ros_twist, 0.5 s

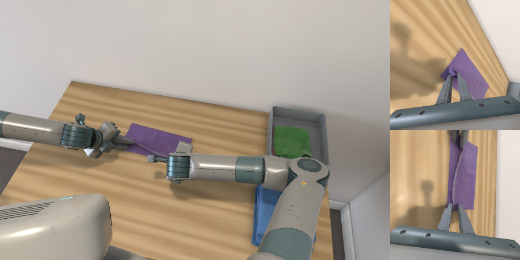R 566 19 25, 54 17 -82, 84 -11 53, 19. L 574 230 24, 51 -32 -80, 62 -51 60, 17. Base. Camera 55 -149 961, 57 13 -81, 26 -97 2

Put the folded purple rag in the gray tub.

right_twist: {linear: {x: -0.034, y: -0.005, z: 0.032}, angular: {x: 0.02, y: 0.02, z: -0.03}}
right_gripper: {position: 0.022}
left_twist: {linear: {x: -0.040, y: 0.023, z: 0.022}, angular: {x: 0.02, y: -0.02, z: -0.03}}
left_gripper: {position: 0.020}
cmd_vel: {linear: {x: 0.000, y: 0.000}, angular: {z: 0.000}}
